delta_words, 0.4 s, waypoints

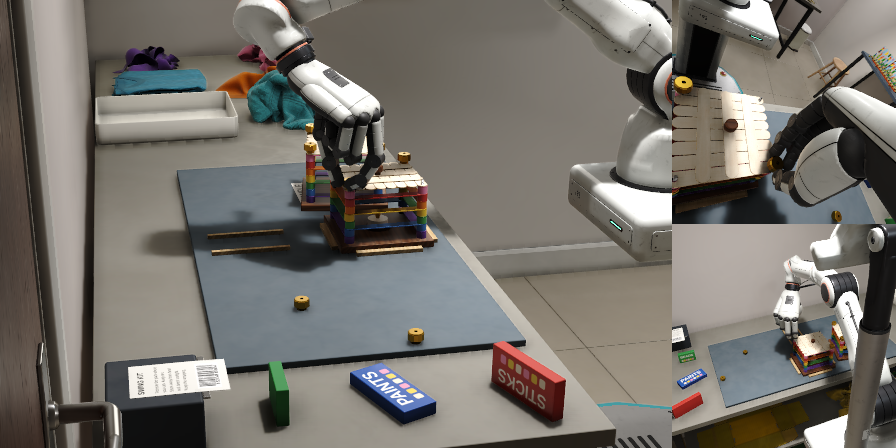R 21 571 1707, 0 100 0, 91 0 -41, 8, tips 15 50 175, 34 83 179, 9 75 176, -14 61 79, -31 59 72. Base. Camera 711, 0 36 93, 100 0 0

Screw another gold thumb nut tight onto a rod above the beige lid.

R down 1 away 1 ccw 11 open 7t500496500i500504500m500505500r500500500l501500501 B500500500
